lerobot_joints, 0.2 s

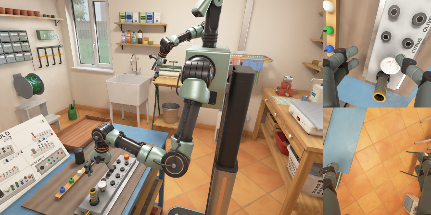R joints 1 119 137 -95 61 -58, 433 -368 444, 41 -15 -90, 32 -90 29, 126, tips 0 -75 146, 12 74 147, -12 74 147. L joints 0 21 105 21 -92 17, 464 335 117, 21 0 -98, -96 -21 -20, 62, tips 0 40 145, 12 -39 147, -12 -39 146. Torso joints 907. Base. Camera 14 901 745, 25 -89 -39, -96 -28 3
{"right_j1.pos": 1.3, "right_j2.pos": 118.8, "right_j3.pos": 137.2, "right_j4.pos": -94.9, "right_j5.pos": 60.6, "right_j6.pos": -58.5, "right_grip.pos": 100, "right_thumb_x.pos": 0.0, "right_thumb_y.pos": -74.9, "right_thumb_z.pos": 145.6, "right_index_x.pos": 11.5, "right_index_y.pos": 73.6, "right_index_z.pos": 146.7, "right_middle_x.pos": -11.5, "right_middle_y.pos": 73.6, "right_middle_z.pos": 146.7, "left_j1.pos": 0.2, "left_j2.pos": 21.1, "left_j3.pos": 104.9, "left_j4.pos": 20.6, "left_j5.pos": -92.1, "left_j6.pos": 17.3, "left_grip.pos": 49, "left_thumb_x.pos": 0.0, "left_thumb_y.pos": 40.4, "left_thumb_z.pos": 145.5, "left_index_x.pos": 11.5, "left_index_y.pos": -39.0, "left_index_z.pos": 146.7, "left_middle_x.pos": -11.5, "left_middle_y.pos": -39.2, "left_middle_z.pos": 146.4, "t1.pos": 907.4, "forward.pos": 0.0, "left.pos": 0.0, "turn_left.pos": 0.0}

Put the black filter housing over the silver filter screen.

{"right_j1.pos": 1.3, "right_j2.pos": 118.9, "right_j3.pos": 137.1, "right_j4.pos": -94.9, "right_j5.pos": 60.5, "right_j6.pos": -58.5, "right_grip.pos": 100, "right_thumb_x.pos": 0.0, "right_thumb_y.pos": -74.9, "right_thumb_z.pos": 145.6, "right_index_x.pos": 11.5, "right_index_y.pos": 73.6, "right_index_z.pos": 146.8, "right_middle_x.pos": -11.5, "right_middle_y.pos": 73.6, "right_middle_z.pos": 146.8, "left_j1.pos": -4.0, "left_j2.pos": 17.1, "left_j3.pos": 108.3, "left_j4.pos": 14.8, "left_j5.pos": -79.0, "left_j6.pos": 26.8, "left_grip.pos": 51, "left_thumb_x.pos": 0.0, "left_thumb_y.pos": 41.5, "left_thumb_z.pos": 145.5, "left_index_x.pos": 11.5, "left_index_y.pos": -39.5, "left_index_z.pos": 146.7, "left_middle_x.pos": -11.5, "left_middle_y.pos": -40.3, "left_middle_z.pos": 146.4, "t1.pos": 907.4, "forward.pos": 0.0, "left.pos": 0.0, "turn_left.pos": 0.0}
